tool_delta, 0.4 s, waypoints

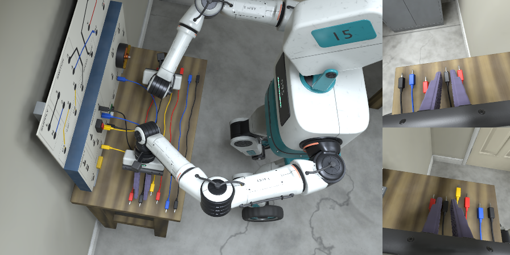R 13 1421 754, 9 77 64, 99 0 -15, 20. L -62 1423 288, -8 83 -55, -99 0 15, 20. Camera 1464, 7 93 35, 100 -7 0

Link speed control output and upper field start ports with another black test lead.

R484501519499500501500 L488501521500501498500
